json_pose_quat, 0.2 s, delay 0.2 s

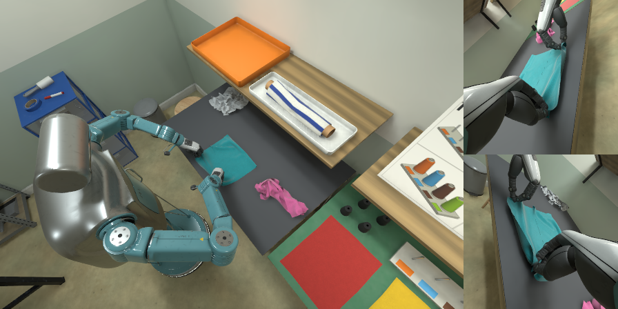R 450 -93 33, 0 -1 -100, 76 65 0, 0, tips 14 43 122, 22 55 124, 4 53 123. L 440 121 32, 0 0 -100, -76 65 0, 0, tips 15 -44 122, 20 -54 124, 5 -52 123. Base. Camera 343 -572 1073, 21 47 -86, 79 -60 -13
{"right": {"position": [0.450, -0.093, 0.033], "rotation": [0.002, 0.421, 0.907, -0.003], "gripper": 0.000, "thumb": [0.014, 0.043, 0.122], "index": [0.022, 0.055, 0.124], "middle": [0.004, 0.053, 0.123]}, "left": {"position": [0.440, 0.121, 0.032], "rotation": [0.002, 0.421, -0.907, 0.001], "gripper": 0.000, "thumb": [0.015, -0.044, 0.122], "index": [0.020, -0.054, 0.124], "middle": [0.005, -0.052, 0.123]}, "base": [0.000, 0.000, 0.000]}

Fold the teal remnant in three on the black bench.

{"right": {"position": [0.452, -0.093, 0.038], "rotation": [-0.003, 0.421, 0.907, -0.003], "thumb": [0.018, 0.062, 0.113], "index": [0.020, 0.040, 0.118], "middle": [0.005, 0.050, 0.122]}, "left": {"position": [0.442, 0.121, 0.037], "rotation": [0.003, 0.421, -0.907, 0.000], "thumb": [0.018, -0.063, 0.113], "index": [0.020, -0.040, 0.118], "middle": [0.005, -0.048, 0.121]}}
